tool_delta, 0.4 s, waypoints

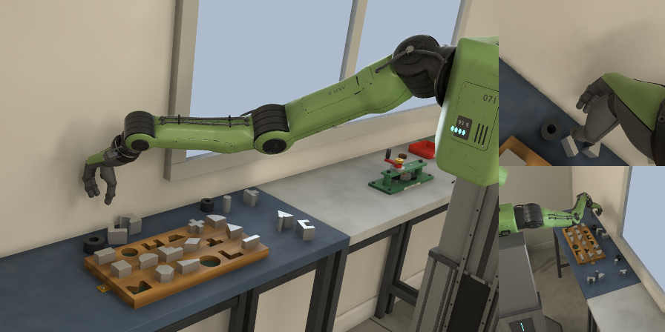R -273 643 1338, 0 100 6, -78 -4 62, 33, tips 15 22 124, 23 70 125, 7 71 125, -10 40 66. Camera 786, 4 37 93, 99 -12 0

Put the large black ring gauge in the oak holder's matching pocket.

R504497571500500500501t499499500i500501500m500500500r500500500
